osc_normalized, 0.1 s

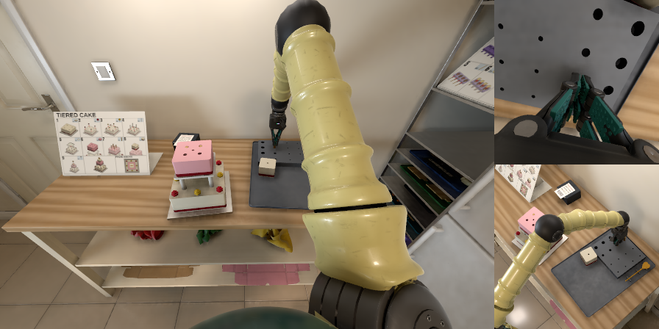R 736 -717 75, 1 0 -100, 66 75 1, 2. Base. Head -37 38. Camera 119 -53 616, 62 -48 -62, -61 -80 0

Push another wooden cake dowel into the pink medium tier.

[0.003, 0.004, 0.069, 0.000, 0.000, 0.000, 1.00, 0.000, 0.000, 0.000, 0.000, 0.000]
